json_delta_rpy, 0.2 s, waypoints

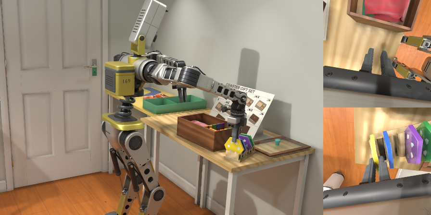R 288 -558 107, 0 0 -100, 94 35 0, 9. L 338 -38 182, 0 -26 -97, -100 -6 1, 18. Base. Camera -922 -1793 686, 52 82 -25, 85 -53 4

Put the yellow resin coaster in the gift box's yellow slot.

{"right": {"position": {"x": -0.2, "y": 0.1, "z": 42.4}, "grip": 0.00}, "left": {"position": {"x": -0.2, "y": 0.2, "z": 0.1}}, "base": {"forward": 0.1, "left": 0.0, "turn_left": 0.0}}
